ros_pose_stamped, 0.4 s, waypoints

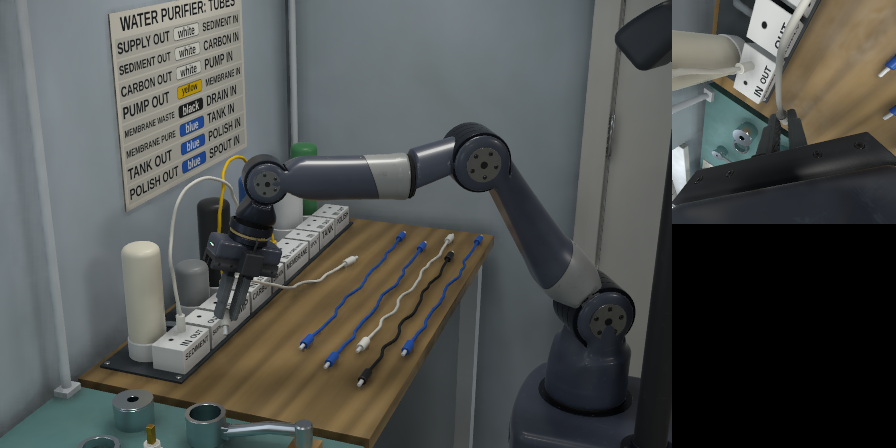R 596 345 908, 23 23 -95, -63 -70 -32, 13. Base. Camera -53 1498 1526, 35 -87 -34, -93 -37 0
pose: {position: {x: 0.5960, y: 0.3455, z: 0.9083}, orientation: {x: -0.920, y: 0.355, z: -0.066, w: 0.149}}
gripper: {position: 0.0133}
base: {forward: 0.0000, left: 0.0000, turn_left: 0.000}

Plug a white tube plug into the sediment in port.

pose: {position: {x: 0.6466, y: 0.3664, z: 0.9064}, orientation: {x: -0.952, y: 0.167, z: -0.247, w: 0.068}}
gripper: {position: 0.0000}
base: {forward: -0.0001, left: 0.0001, turn_left: 0.000}
